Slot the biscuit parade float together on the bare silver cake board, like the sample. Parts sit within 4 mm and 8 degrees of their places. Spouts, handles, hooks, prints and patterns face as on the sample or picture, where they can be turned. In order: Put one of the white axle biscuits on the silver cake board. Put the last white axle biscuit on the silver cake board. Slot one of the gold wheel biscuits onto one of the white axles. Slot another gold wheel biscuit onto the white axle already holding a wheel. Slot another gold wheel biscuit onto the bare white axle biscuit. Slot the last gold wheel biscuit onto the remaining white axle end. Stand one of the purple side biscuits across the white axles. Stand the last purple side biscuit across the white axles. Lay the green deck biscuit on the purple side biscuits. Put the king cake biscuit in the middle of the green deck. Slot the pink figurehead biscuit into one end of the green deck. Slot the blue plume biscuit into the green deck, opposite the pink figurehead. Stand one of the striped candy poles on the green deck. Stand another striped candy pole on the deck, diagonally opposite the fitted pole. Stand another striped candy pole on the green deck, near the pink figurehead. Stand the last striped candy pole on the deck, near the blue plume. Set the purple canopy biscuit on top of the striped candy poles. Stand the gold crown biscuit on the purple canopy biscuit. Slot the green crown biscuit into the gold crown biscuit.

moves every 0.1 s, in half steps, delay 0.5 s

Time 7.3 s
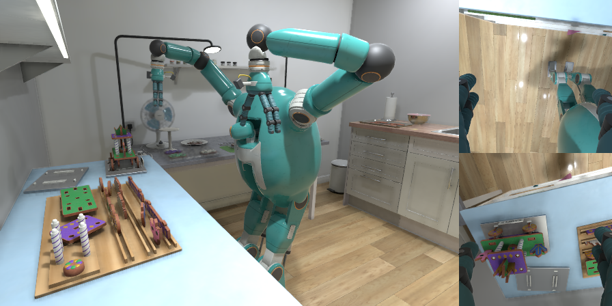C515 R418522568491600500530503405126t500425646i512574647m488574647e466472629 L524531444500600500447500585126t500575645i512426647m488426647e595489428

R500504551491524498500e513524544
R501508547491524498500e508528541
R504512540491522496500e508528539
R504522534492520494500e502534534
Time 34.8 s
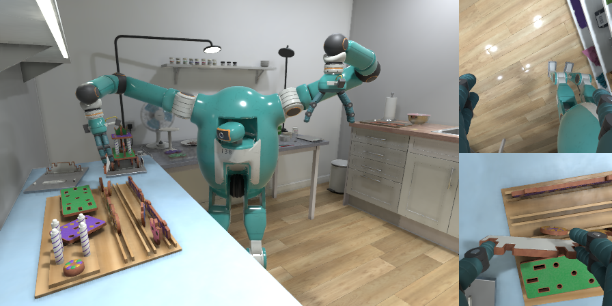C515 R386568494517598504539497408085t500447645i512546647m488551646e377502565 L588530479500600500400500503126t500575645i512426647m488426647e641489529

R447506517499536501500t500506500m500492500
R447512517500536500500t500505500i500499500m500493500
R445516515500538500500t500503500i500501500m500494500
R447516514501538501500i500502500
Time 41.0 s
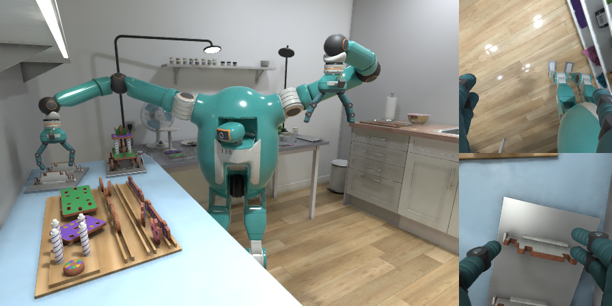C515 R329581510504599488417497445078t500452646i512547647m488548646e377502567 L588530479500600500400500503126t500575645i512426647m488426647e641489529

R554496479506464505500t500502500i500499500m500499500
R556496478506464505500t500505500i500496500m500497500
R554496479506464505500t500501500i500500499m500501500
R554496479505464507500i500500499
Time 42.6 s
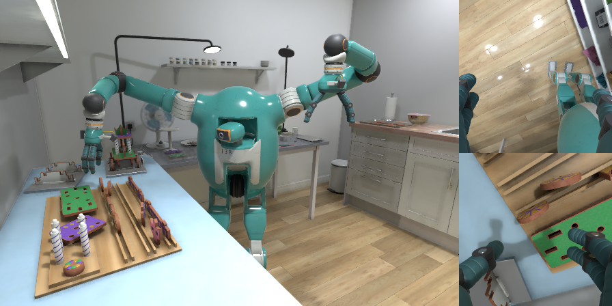C515 R377577491487599501514503401072t500455646i512544647m488544646e377500563 L588530479500600500400500503126t500575645i512426647m488426647e641489529

R521532492499486501500
R506534500
R499522501
R500508500500500500500
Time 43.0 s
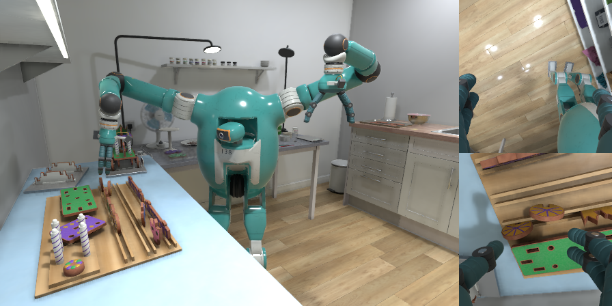C515 R389577487481598496539503408072t500455646i512544647m488544646e376501559 L588530479500600500400500503126t500575645i512426647m488426647e641489529

hold
hold
R499514501
R499528501
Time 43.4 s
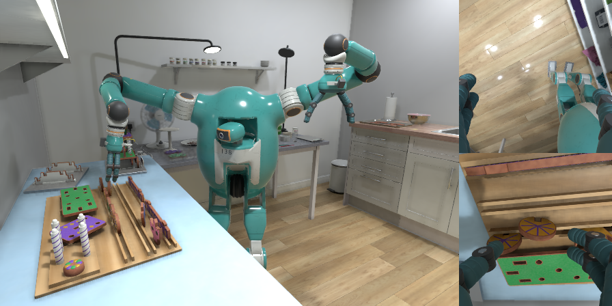C515 R393583486480598493547504412072t500455646i512544647m488544646e376502554 L588530479500600500400500503126t500575645i512426647m488426647e641489529

R500538500
R500538500
R500536500
R500530500
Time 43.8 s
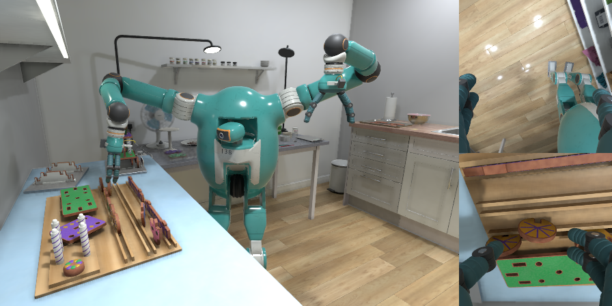C515 R393584486480598493547504412072t500455646i512544647m488544646e376502554 L588530479500600500400500503126t500575645i512426647m488426647e641489529

R500518500
hold
R500500500
hold
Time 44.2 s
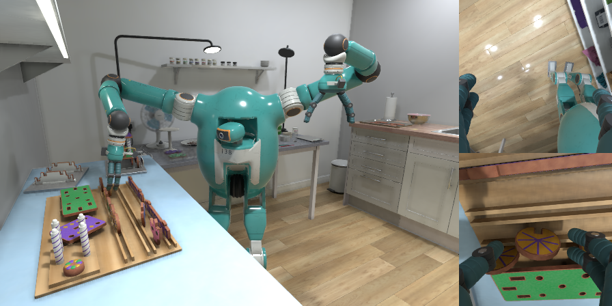C515 R392592486480598494547504412072t500455646i512544647m488544646e375504551 L588530479500600500400500503126t500575645i512426647m488426647e641489529

Rt500504500i500496500m500496500
Rt500512500i500488500m500488500
Ri500488500m500488500
Rt500501500i500499500m500498500
Rt500504499i500497500m500496500
Rt500507498i500496499m500494499
Rt500509498i500493499m500493499
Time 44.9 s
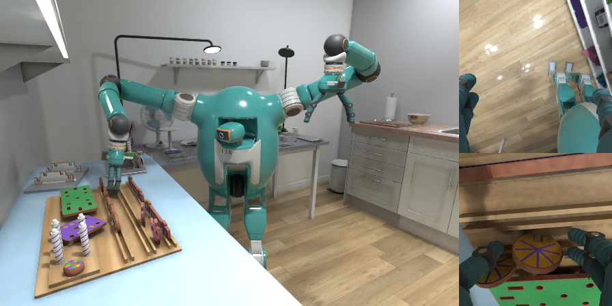C515 R392595486480598493547504412071t500455646i512544647m488544646e375505549 L588530479500600500400500503126t500575645i512426647m488426647e641489529

Rt500508499i500494499m500492499
Rm500491499
Ri500497500
Rt500507499m500490499
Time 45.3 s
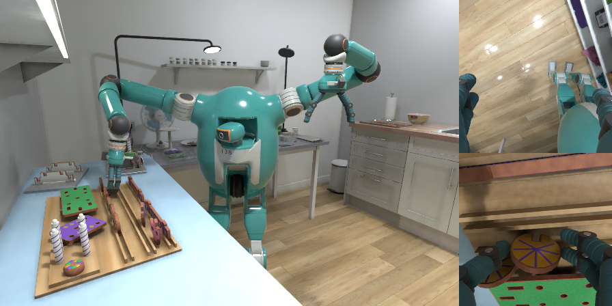C515 R392595486480598493547504412055t500463645i512535647m488536647e375505549 L588530479500600500400500503126t500575645i512426647m488426647e641489529

R500496500i500498500
R500480500
R500462500
R500446500
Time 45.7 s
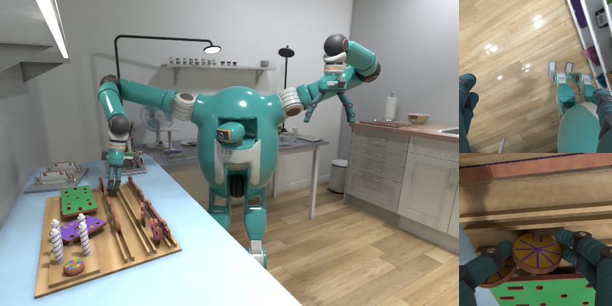C515 R392595486480598493547504412049t500466645i512529646m488536647e375505549 L588530479500600500400500503126t500575645i512426647m488426647e641489529

R500438500
R500434500
R494438503
R470450518e504498547
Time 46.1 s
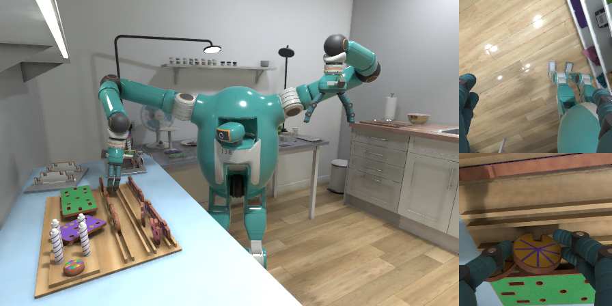C515 R392592486480598493547503412048t500467645i512527646m488536647e375504550 L588530479500600500400500503126t500575645i512426647m488426647e641489529

R441468538
R422486550
R411494556
R409500558
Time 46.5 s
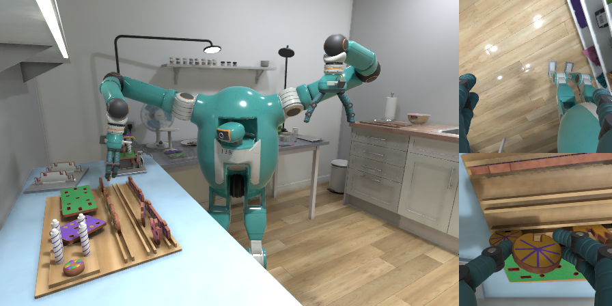C515 R392579486480598493547503412048t500467645i512527646m488536647e376501555 L588530479500600500400500503126t500575645i512426647m488426647e641489529

R408504557
R408504557e516502550
R408506559500502500500
R409506558
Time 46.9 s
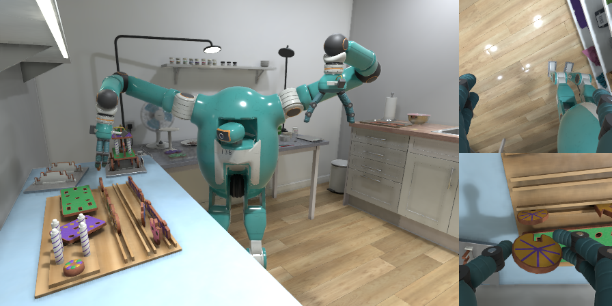C515 R379573494480598493547503412048t500467645i512527646m488536647e378500568 L588530479500600500400500503126t500575645i512426647m488426647e641490529

R411506556
R411504556e507508520
R409504558
R409506558
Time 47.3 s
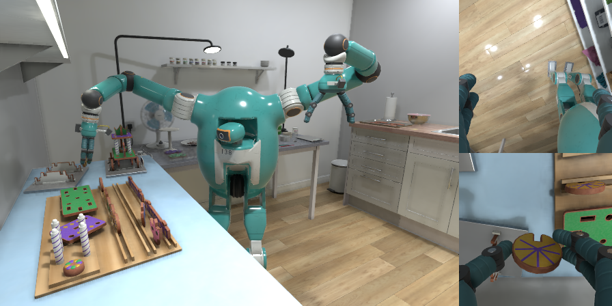C515 R359573507481598493547503412048t500467645i512527646m488536647e382499581 L588530479500600500400500503126t500575645i512426647m488426647e641489529

R409506558500500500500
R411506556
R411506556
R412506555
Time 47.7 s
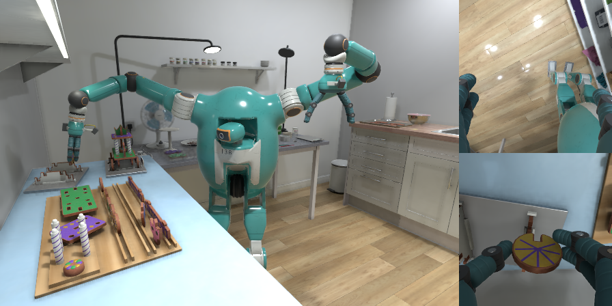C515 R339575520481598493546503411047t500467645i512527646m488536647e384500587 L588531479500600500400500503126t500575645i512426647m488426647e641489529

R413506554500502500500e480526468
R424516547
R442526537
R467532521
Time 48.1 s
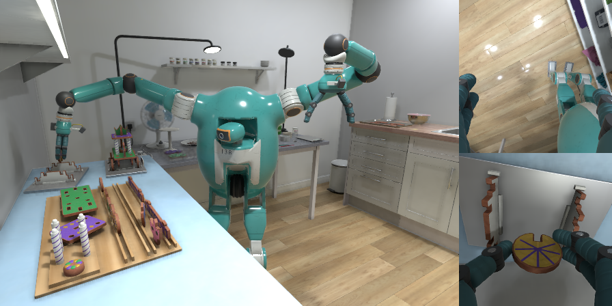C515 R319576532482598493546502411047t500467645i512527646m488536647e383502586 L588530479500600500400500503126t500575645i512426647m488426647e641489529

R489532506
R499522501
hold
hold
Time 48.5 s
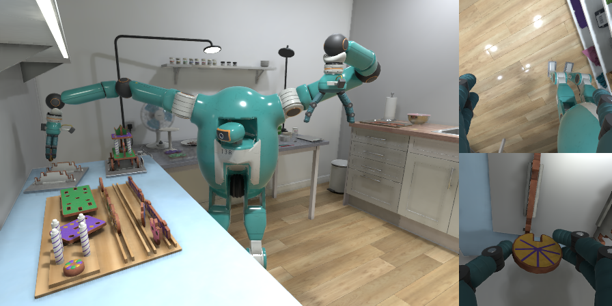C515 R300580544482598492546501411047t500467645i512527646m488536647e378508577 L588530479500600500400500503126t500575645i512426647m488426647e641489529

hold
R501506499499500501500
R501512499497500503500
R500512500
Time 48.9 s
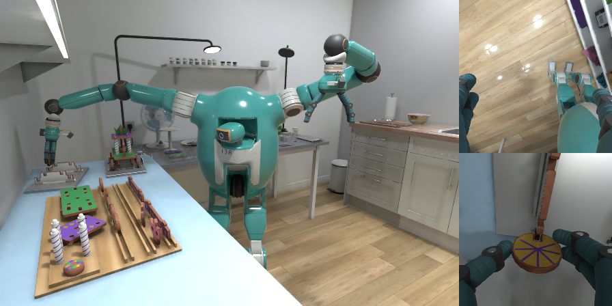C515 R298585545482598493546502411047t500467645i512527646m488536647e377510575 L588530479500600500400500503126t500575645i512426647m488426647e641489529

R500512500
R500514497
R500518500
R500520500
R500522500
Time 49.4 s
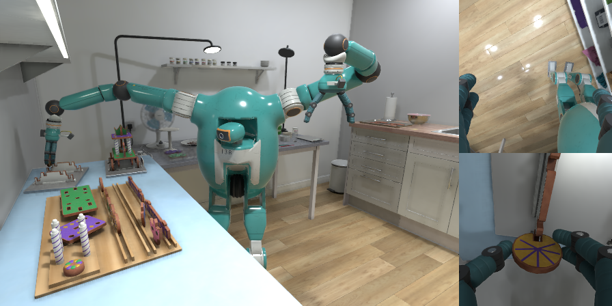C515 R299586545480598492546502411047t500467645i512527646m488536647e377510576 L588530479500600500400500503126t500575645i512426647m488426647e641489529

R500520500
R500516500
R500510500
hold
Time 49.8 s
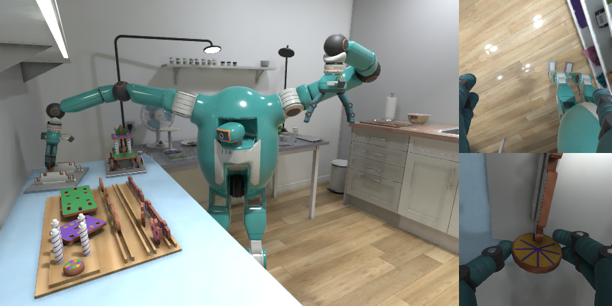C515 R299590545480598492545501411047t500467645i512527646m488536647e377511575 L588530479500600500400500503126t500575645i512426647m488426647e641489529

hold
hold
hold
R501500501
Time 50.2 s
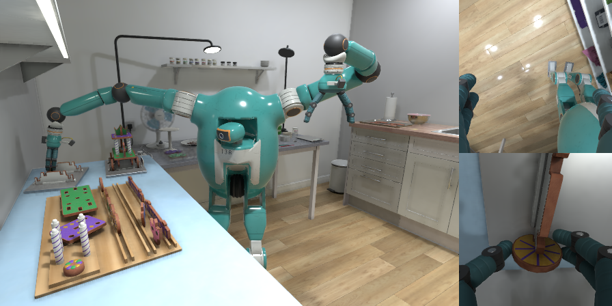C515 R298594545480598491545501411048t500466645i512527646m488536647e376512574 L588530479500600500400500503126t500575645i512426647m488426647e641489529

hold
hold
hold
Rt500503500m500494499
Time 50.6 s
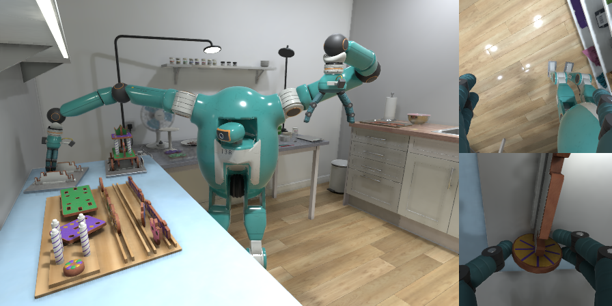C515 R298594545480598491545501411048t500466645i512527646m488536647e376513574 L588530479500600500400500503126t500575645i512426647m488426647e641489529

Rt500499500m500499500
Rt500499500i500502500m500502500
Rt500498500i500503500m500503500
Rt500497500i500505500m500504500
Rt500492500i500512500m500508500
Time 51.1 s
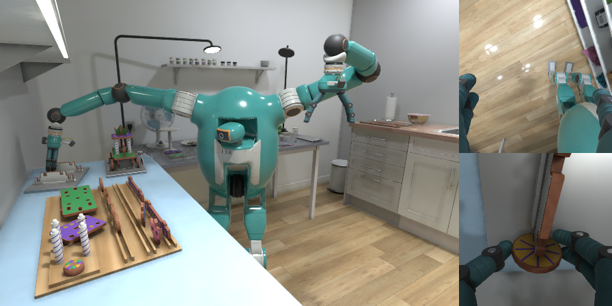C515 R299594545480598491545501411048t500466645i512527646m488536647e376513574 L588530479500600500400500503126t500575645i512426647m488426647e641489529

Rt500493500i500512501m500505500
Rm500502500
hold
hold
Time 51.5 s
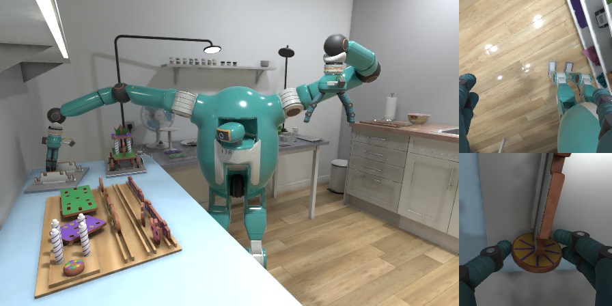C515 R299594545480598491545501411051t500465645i512528646m488537647e376513574 L588530479500600500400500503126t500575645i512426647m488426647e641489529

R500490500i500501500
R500474500
R500462500
R501462501
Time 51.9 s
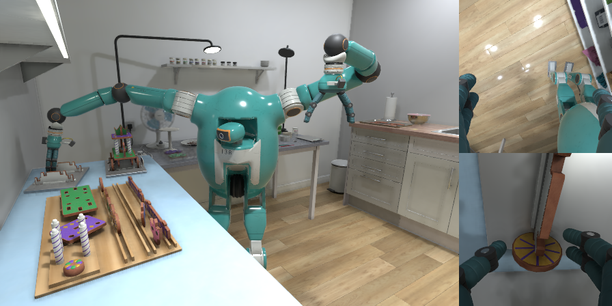C515 R299594545480598491545501411066t500458645i512540647m488543647e376513574 L588530479500600500400500503126t500575645i512426647m488426647e641489529

R500472500
hold
hold
R500500500
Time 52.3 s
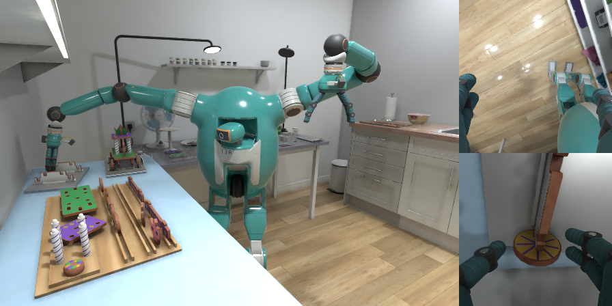C515 R299591545480598491545501411067t500457645i512541647m488542647e377512575 L588530479500600500400500503126t500575645i512426647m488426647e641489529

hold
R504490498500502500500t500508500i500492500m500492500
R510476492500506500500t500512500i500488500m500488500
R525474485500514497500t500512500i500488500m500488500
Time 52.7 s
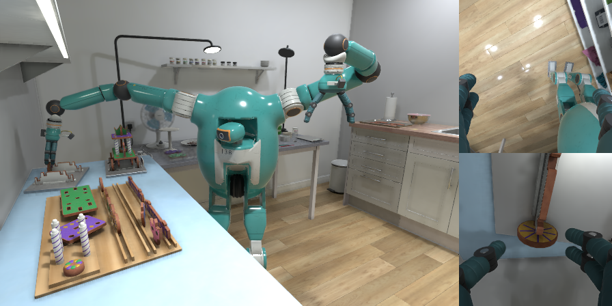C515 R299585545480598492546502411068t500457645i512541647m488542647e377510576 L588530479500600500400500503126t500575645i512426647m488426647e641489529

R544484473501524496500t500512500i500488500m500488500
R559494462500532494500t500512500i500488500m500487500
R566496457498534496500t500512500i500488500m500487500
R566496457497536494500t500503499i500497499m500497499
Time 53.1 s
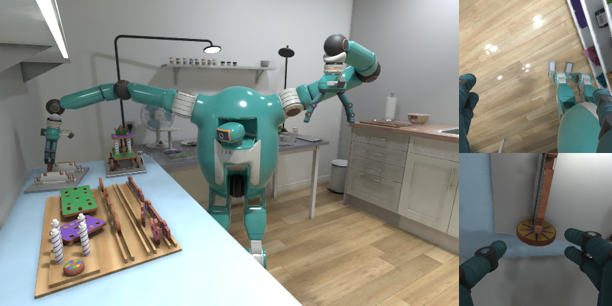C515 R299584545480598492544501410061t500460645i512538647m488539647e378509577 L588530479500600500400500503126t500575645i512426647m488426647e641489529

R566498457497536494500t500502500i500497500m500497500
R566498457498536493500t500502499i500498499m500498499
R566496457498536493500t500506499i500495499m500494499
R566498457497538494500t500501500i500499500m500499500
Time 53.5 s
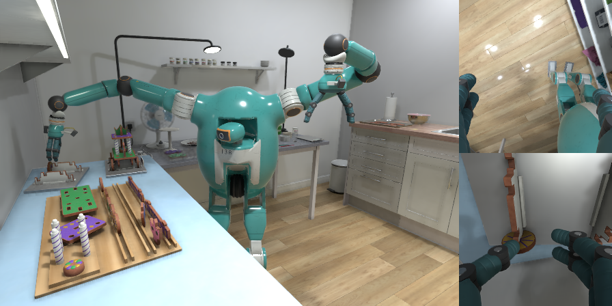C515 R310580538482598495526500404032t500475646i512524647m488525647e380505580 L588530479500600500400500503126t500575645i512426647m488426647e641489529

R566498457497538494500t500502500i500498500m500497500
R565496459498536493500t500500501i500500501m500500501
R566496457498536493500t500502500i500499500m500498500e495502490
R566498457497536494500t500499500i500501500m500501500
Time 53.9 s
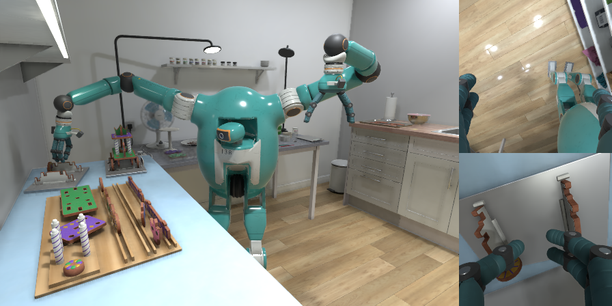C515 R324580529485599499500499400023t500479645i512519646m488520647e382501582 L588530479500600500400500503126t500575645i512426647m488426647e641489529

R565498456497536494500t500499500i500500501m500501500
R566498457500536494500i500500501m500501500
R566496457498536493500i500499500
R566496457497536494500i500500499
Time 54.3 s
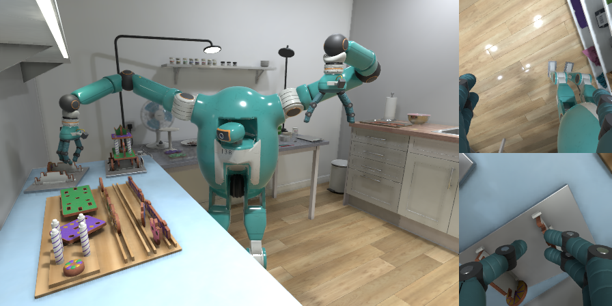C515 R339579520489599501472498404018t500482645i512518646m488517647e382498580 L588530479500600500400500503126t500575645i512426647m488426647e641489529

R566496457497538494500
R566498457497538494500
R565500459497536494500
R563504460496534496500
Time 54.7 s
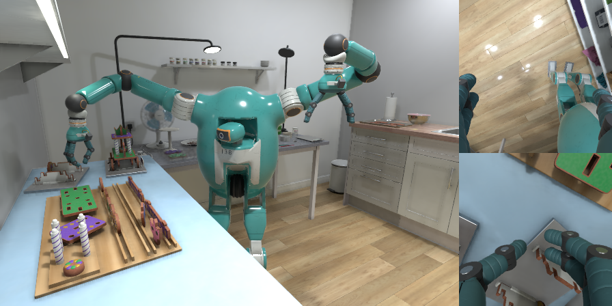C515 R354578510493600503447499415019t500481645i512518647m488518647e381498577 L588530479500600500400500503126t500575645i512426647m488426647e641489529

R554512465497530497500
R539522476497522497500
R518532489
R504530498
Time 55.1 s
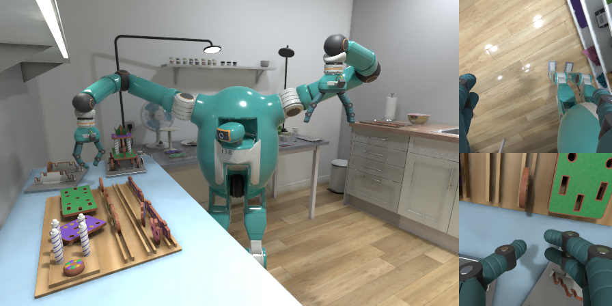C515 R369578501498600502426499433019t500481645i512518646m488518647e379498571 L588530479500600500400500503126t500575645i512426647m488426647e641489529

hold
hold
hold
R500500500
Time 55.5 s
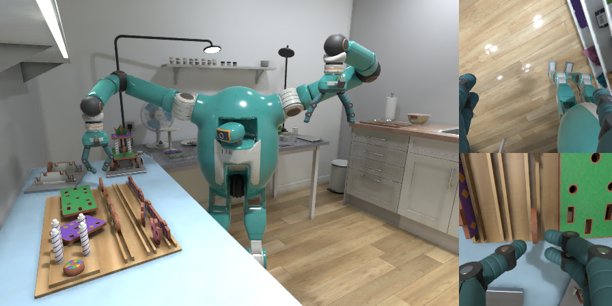C515 R379581494500600500414500449019t500481645i512518646m488518647e378499565 L588530479500600500400500503126t500575645i512426647m488426647e641489529

hold
R501506499
R500516497501500499500
R500524497
R500524497
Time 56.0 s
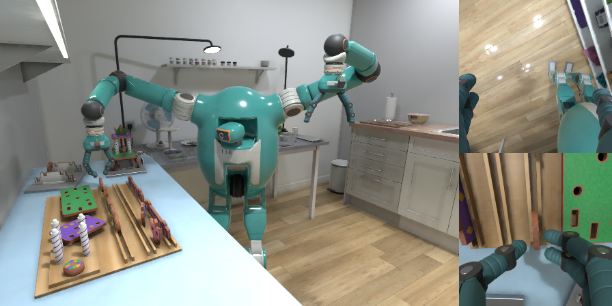C515 R379584494500600500414500449019t500481645i512518646m488518647e377500564 L588530479500600500400500503126t500575645i512426647m488426647e641489529

R501518499
hold
hold
hold
Rt500504500i500496500m500495500
